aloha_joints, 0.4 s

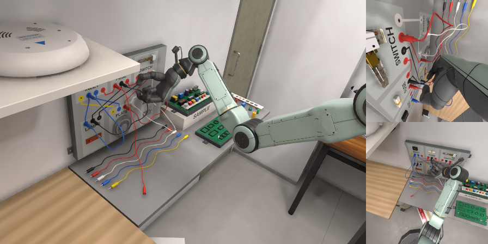R joints -25 40 85 46 -98 127, 626 470 290, -8 100 -5, 4 -5 -100, 10, tips 22 36 129, 23 77 131, 8 52 91, -13 48 80. Torso joints 732. Base. Camera -303 610 790, 78 -29 -55, -26 -96 13
[-0.429, 0.698, 1.481, 0.804, -1.704, 2.213, 0.09, 0.022, 0.036, 0.129, 0.023, 0.077, 0.131, 0.008, 0.052, 0.091, -0.013, 0.048, 0.080, 0.732, 0.000, 0.000, 0.000]

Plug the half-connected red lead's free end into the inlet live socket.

[-0.385, 0.510, 1.786, 0.804, -1.712, 1.727, 0.08, 0.022, 0.037, 0.129, 0.023, 0.077, 0.130, 0.008, 0.052, 0.089, -0.013, 0.049, 0.080, 0.732, 0.000, 0.000, 0.001]
